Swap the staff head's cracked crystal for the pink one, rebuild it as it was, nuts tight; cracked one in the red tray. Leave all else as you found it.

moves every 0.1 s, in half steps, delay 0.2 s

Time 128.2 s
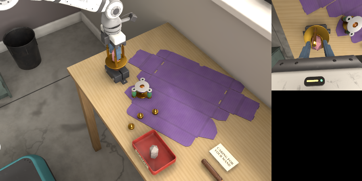C552 R478706457500600500556500417037e413599411

R499416499
R500410497
R503416494500500500539
R514446483501502501500
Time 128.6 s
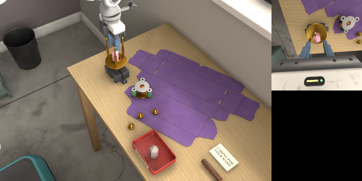C552 R478689457501600500556500417037e408593407

R529480469500506503500
R546520453499508501500
R557548441500508500500
R560568436500508500500
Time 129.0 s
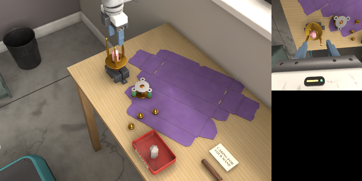C552 R482682452500600500553500415062e408591405

R559578434500510500500
R556586440499510499500
R553590443499508499500
R547590451500508500500
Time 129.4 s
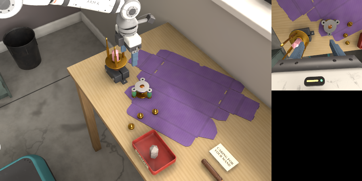C552 R494697440499600500548501412076e417598401

R540586458501508499500
R524570473500506497500
R512550486
R503524497
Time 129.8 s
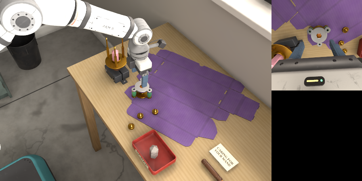C552 R503715430500600500543501410076e427609399

R500508500500500500500
hold
hold
R500516500
R500536500
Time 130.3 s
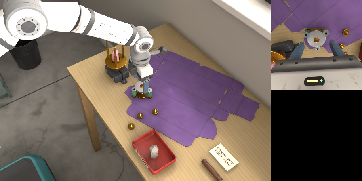C552 R503719429500600500542500409076e430613399

R500554500
R500558500
R500548500
R500534500
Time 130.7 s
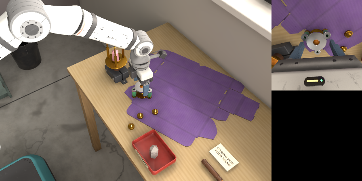C552 R503726429500600500543500409076e431616399

R500520500
R500514500
hold
hold
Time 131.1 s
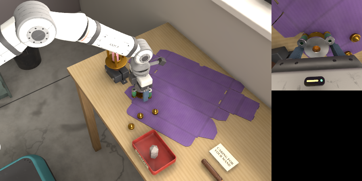C552 R503734429500600500543500409076e433621400

R500502500500500500476
hold
hold
hold
hold
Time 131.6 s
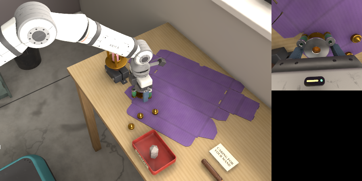C552 R504734429500600500542500409067e434622400

hold
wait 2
R499488499
R499472499
R500448500500498500500
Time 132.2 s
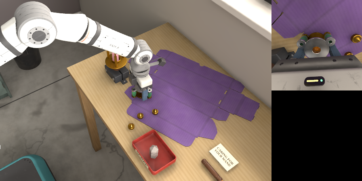C552 R503734430500600500543500410061e434622400

R499432501500492500500
R496414504500478500500
R491404508500462500500
R486398514500452500500
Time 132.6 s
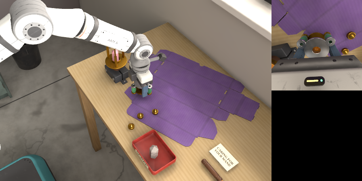C552 R503726429500600500545500410061e431617400

R480400520500450500500
R474404525500452500500
R468406531500452500500
R460412539500452500500
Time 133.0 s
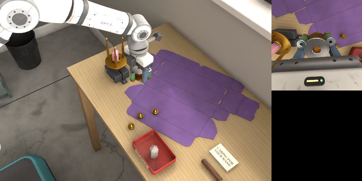C552 R501707432500600500569500428061e425606399

R456420546500452500500
R448430553500452500500
R446440556500452500500
R443456559500452500500
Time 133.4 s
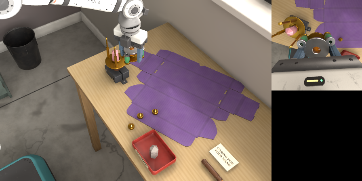C552 R493689440500600500590500455061e416596400

R446472556500452500500
R456494543500456500500
R468512531500462500500
R484520515500476500500
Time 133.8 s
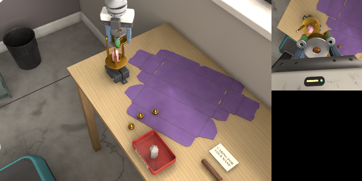C552 R481680453500600500600500492061e407590405

R494520506
R499512501
hold
hold
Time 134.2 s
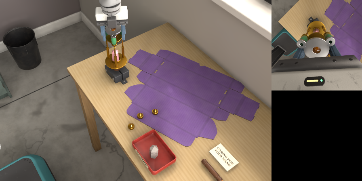C552 R478684456500600500600500507061e407591406

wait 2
R500498497
R500502497
R501504499
R500508500
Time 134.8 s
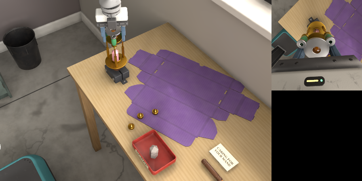C552 R478685456500600500600500507061e407591406

R500508500
R499508499
R499510499
R499510499500498500500
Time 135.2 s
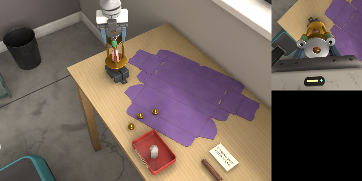C552 R478687456500600500600500506061e408592407

R499508499
R499508499
R499508499
R499510499
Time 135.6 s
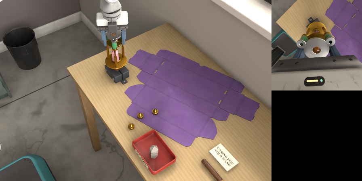C552 R478689456500600500600500507061e408593407

R499508499
R499508499
R499508499
R499510499
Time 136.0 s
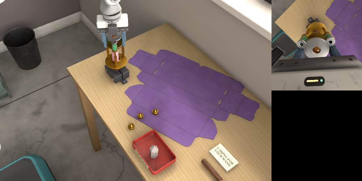C552 R478692456500600500600500507061e409594407

R499510499
R499508499
R499508499
R499508499
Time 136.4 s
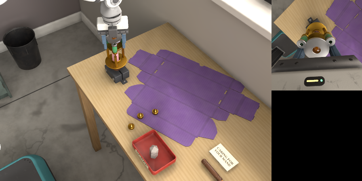C552 R478694456500600500600500507061e410594408

R499508499
R499508499
R499508499
R500510497
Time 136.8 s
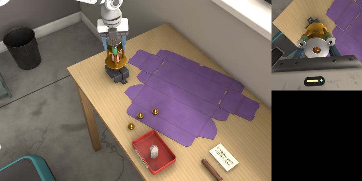C552 R478696456500600500600500507061e410595408

R501510499
R499508499
R499504499
R499502499
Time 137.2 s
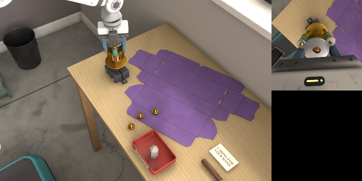C552 R478699456500600500600500507061e411596409

hold
hold
R499502499500500500515
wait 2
R500498500
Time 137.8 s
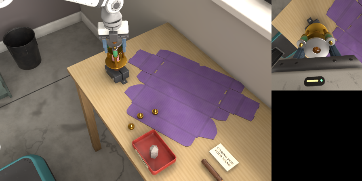C552 R478699456500600500600500507061e411596409

hold
hold
R500500500
hold
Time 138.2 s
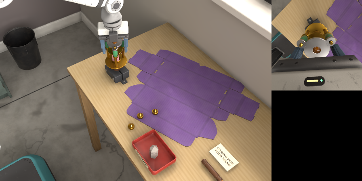C552 R478699456500600500600500507076e411596409

R500498500
R500482500
R500464500
R499440499
R499426499
R503426494
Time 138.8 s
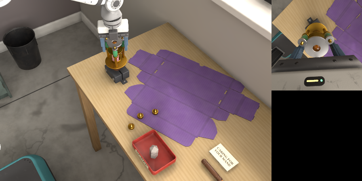C552 R478695456500600500600500507076e409594407

R507440485500506500462
R517468463500524500500
R528490440500544500500
R536516420500554500500
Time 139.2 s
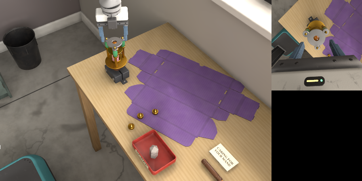C552 R479682454500600500600500506075e407590405

R539532411500556500500
R541546410500554500500
R541552413500554500500
R539558414500556500500
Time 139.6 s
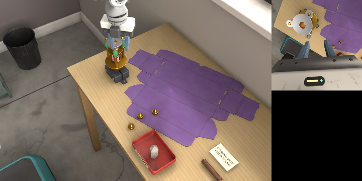C552 R485684440500600500596500472039e410589399

R536560417500556500500
R535566418500556500500
R535570424500554500500
R532576430500554500500
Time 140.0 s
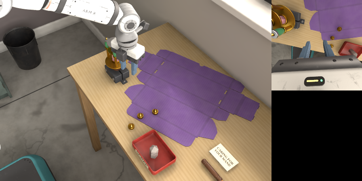C552 R494697420500600500575500434038e419594390

R529580435500554500500
R525582445500556500500
R519578459500552500500
R512564478499536499500
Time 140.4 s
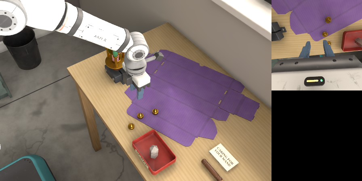C552 R500711408500600500548501412038e425601387

R504544490499516499500
R500522497
hold
R500500500500500500500
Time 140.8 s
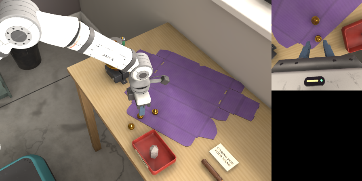C552 R502724402500600500524500403038e431608385

hold
R500502500
R500508497
R503518494
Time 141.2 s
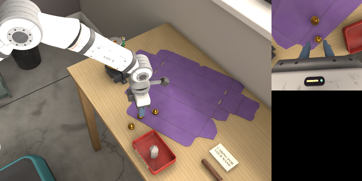C552 R502725402500600500523500403038e432609385

R503528494
R503530497
R500526500
R500522500
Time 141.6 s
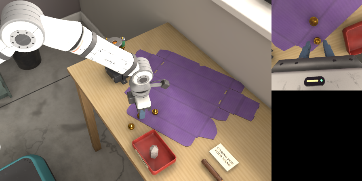C552 R503729401500600500523500403038e433611385

R500516500
R500510500
R499506499
hold
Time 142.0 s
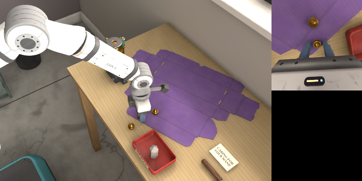C552 R503733401500600500523500403038e435614385

hold
R500500500500500500479
hold
hold
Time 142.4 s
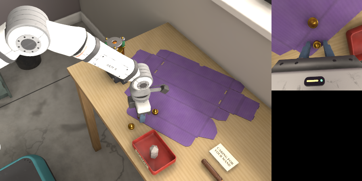C552 R503734401500600500523500403038e435614385

hold
hold
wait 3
R500482500500458500500
R497462503500416500500
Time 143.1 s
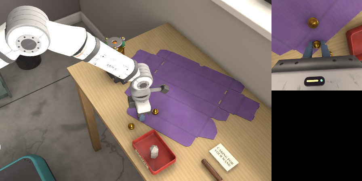C552 R503734401500600500523500403024e435614385

R491434517500394500500
R483416534500392500500
R474408551499392499500
R467410560499392499500
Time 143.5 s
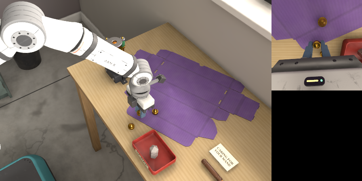C552 R502725403500600500572500430024e430607386

R465414567500392500500
R462416570499392501500
R461420572499392501500
R459422576500392500500
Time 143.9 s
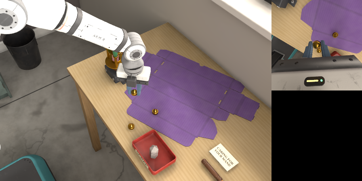C552 R496709414500600500599500490024e423599390

R459426579500392500500
R459428579500392500500
R458434580500392500500
R459442579500392500500
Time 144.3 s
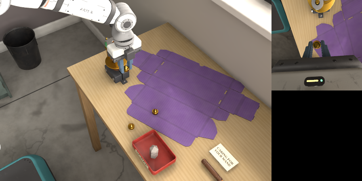C552 R488693429500600500579500561024e414591395

R464464566500392500500
R475486549500396500500
R487510527500412500500
R494522511500436500500
